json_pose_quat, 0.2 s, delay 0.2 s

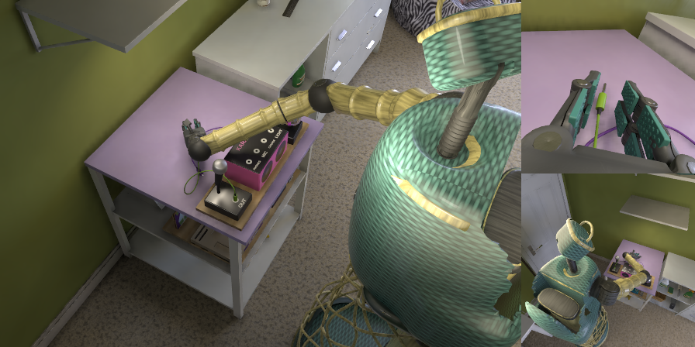R 966 -259 57, 67 -61 -42, -67 -74 0, 32. Base. Camera 51 759 1496, 31 -53 -79, -85 -52 2
{"arm": {"position": [0.966, -0.259, 0.057], "rotation": [0.193, 0.786, -0.306, 0.501], "gripper": 0.032}, "base": [0.000, 0.000, 0.000]}

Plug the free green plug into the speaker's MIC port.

{"arm": {"position": [0.976, -0.267, 0.032], "rotation": [0.196, 0.784, -0.310, 0.500], "gripper": 0.030}}
